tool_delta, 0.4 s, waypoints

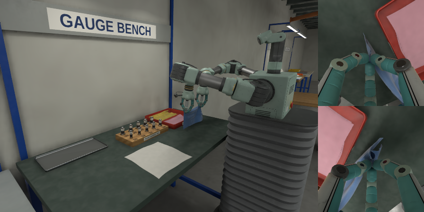R 317 372 1392, -7 99 7, 74 10 -66, 4, tips 0 -8 146, 8 7 147, -9 7 147. L 186 373 1245, -7 99 8, -74 -11 66, 4, tips 0 7 146, 9 -7 147, -8 -7 147. Base. Camera 1372, 0 26 97, 100 0 0

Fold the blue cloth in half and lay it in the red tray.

R501479508501500500496t500505497i501498499m500498500 L498521507499500500496t500495497i500502500m500502500
